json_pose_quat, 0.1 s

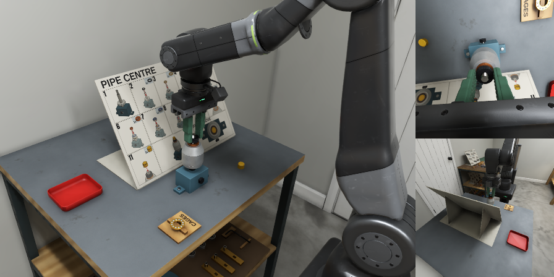R 528 5 155, 0 0 -100, 5 100 0, 27. Base. Camera 12 556 598, 56 -65 -51, -74 -67 5
{"arm": {"position": [0.528, 0.005, 0.155], "rotation": [0.002, -0.027, -1.000, 0.000], "gripper": 0.027}, "base": [0.000, 0.000, 0.000]}

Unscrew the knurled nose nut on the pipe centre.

{"arm": {"position": [0.527, 0.006, 0.156], "gripper": 0.042}}
